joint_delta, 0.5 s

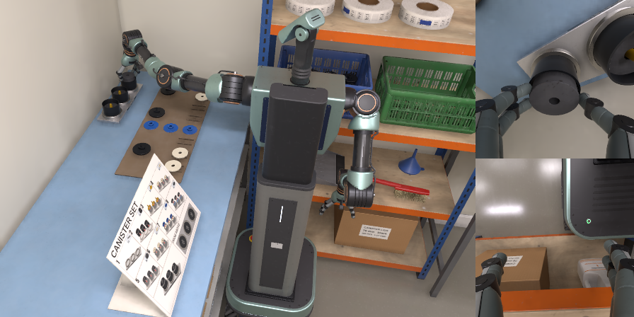R joints -42 5 106 4 -63 -89, 149 -260 528, 1 0 -100, 0 100 0, 126, tips 0 -75 146, 12 74 147, -12 74 147. L joints 52 60 37 29 -84 -78, 463 819 941, 18 29 -94, -85 53 0, 61, tips 0 40 146, 12 -38 146, -12 -38 147. Torso joints 637. Base. Camera -1307 18 2070, 75 10 -66, 17 -99 3

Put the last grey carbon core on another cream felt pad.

L501499498497501499515t500506500i500491500m500493500 B500500500
